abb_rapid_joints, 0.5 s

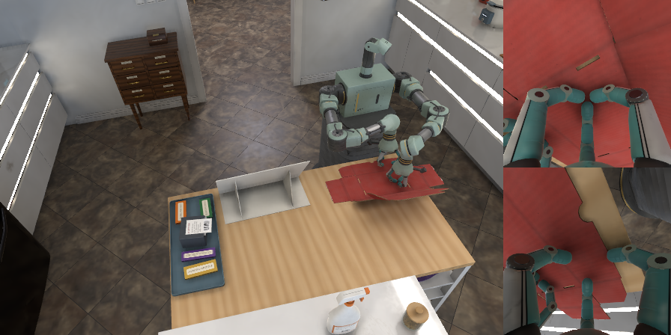R joints 90 19 -85 118 -141 121 120, 430 -30 10, 22 -1 -98, -44 89 -11, 54, tips 0 -33 134, 34 20 134, -28 17 134. L joints 95 2 -94 65 -118 106 25, 563 -34 2, 1 -1 -100, 100 -6 1, 10, tips 0 13 133, 11 -6 133, -11 -6 133. Torso joints 246. Base. Camera 1558 -893 1370, -69 9 -72, 21 97 -8
T_ROB_R: MoveAbsJ [90.4,18.6,-84.6,118.3,-140.5,120.5,120.4], vmax, fine, tool0;
T_ROB_R: g_MoveTo 54.1;
T_ROB_R: Set_thumb [0.0,-32.9,133.9];
T_ROB_R: Set_index [34.1,20.2,134.4];
T_ROB_R: Set_middle [-28.0,16.6,133.6];
T_ROB_L: MoveAbsJ [95.3,2.2,-94.4,64.9,-117.7,106.3,25.4], vmax, fine, tool0;
T_ROB_L: g_MoveTo 10.0;
T_ROB_L: Set_thumb [0.0,13.5,132.7];
T_ROB_L: Set_index [10.9,-6.3,132.5];
T_ROB_L: Set_middle [-11.4,-6.2,132.6];
Set_torso [245.8];
Set_base [0.0,0.0,0.0];

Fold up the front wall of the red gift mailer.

T_ROB_R: MoveAbsJ [92.0,18.8,-83.9,117.0,-139.5,120.8,119.0], vmax, fine, tool0;
T_ROB_R: g_MoveTo 39.9;
T_ROB_R: Set_thumb [0.0,-32.4,134.5];
T_ROB_R: Set_index [22.7,12.9,131.7];
T_ROB_R: Set_middle [-28.7,17.1,133.8];
T_ROB_L: MoveAbsJ [93.7,1.9,-94.9,64.4,-117.9,105.5,25.6], vmax, fine, tool0;
T_ROB_L: g_MoveTo 36.3;
T_ROB_L: Set_thumb [0.0,21.5,138.7];
T_ROB_L: Set_index [23.6,-16.2,142.0];
T_ROB_L: Set_middle [-24.6,-11.6,141.0];
